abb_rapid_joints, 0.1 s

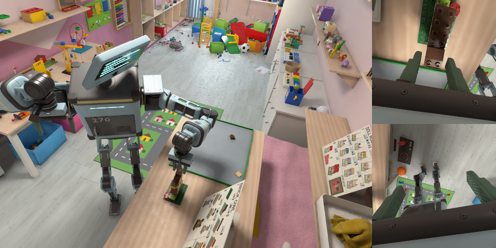R joints 141 34 -77 97 -59 115 -108, 399 -164 426, 0 0 -100, 0 -100 0, 110. L joints 92 61 -62 109 86 -105 15, 452 342 158, -2 1 -100, -50 -86 0, 43. Torso joints 458. Base. Camera 1150 167 1081, -73 19 -65, 19 98 8
T_ROB_R: MoveAbsJ [141.0,34.5,-77.4,96.8,-58.5,114.5,-107.7], vmax, fine, tool0;
T_ROB_R: g_MoveTo 110.0;
T_ROB_L: MoveAbsJ [91.9,61.4,-61.9,109.2,86.1,-105.0,15.1], vmax, fine, tool0;
T_ROB_L: g_MoveTo 43.5;
Set_torso [458.4];
Set_base [0.0,0.0,0.0];

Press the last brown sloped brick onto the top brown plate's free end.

T_ROB_R: MoveAbsJ [141.0,34.5,-77.4,96.9,-58.5,114.5,-107.7], vmax, fine, tool0;
T_ROB_L: MoveAbsJ [94.0,62.1,-60.4,109.5,88.3,-107.7,14.0], vmax, fine, tool0;
Set_base [0.3,0.1,0.0];
